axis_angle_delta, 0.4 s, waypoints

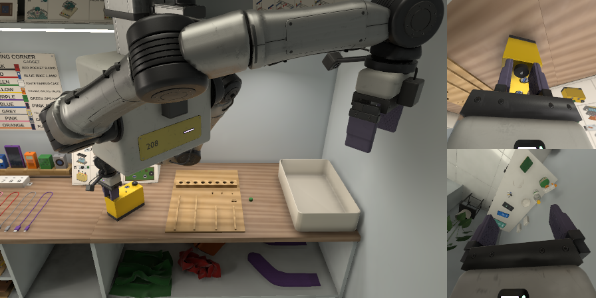R 577 33 723, 0 0 -100, 0 100 0, 94. L -376 17 119, 0 0 -100, -99 -15 0, 32. Base. Camera 735 -486 944, -60 64 -47, 72 69 2

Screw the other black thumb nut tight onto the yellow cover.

right position: 0.0 0.0 0.0
left position: 0.1 0.0 0.0; rotation: 0.00 0.00 1.00 47.3
base: 0.0 0.0 0.0
